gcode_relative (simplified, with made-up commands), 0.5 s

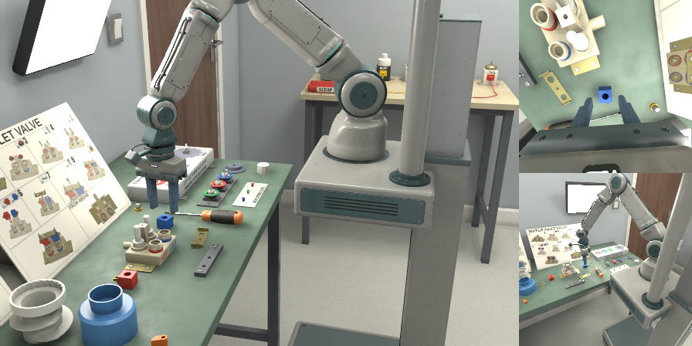R 469 264 57, 0 0 -100, 98 -18 0, 47. Base. Camera -77 1350 603, 26 -90 -36, -96 -28 0

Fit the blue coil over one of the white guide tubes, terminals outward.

G91 G1 X0.0 Y-0.2 Z-20.7 A0.0 B0.0 C0.0 S37.6
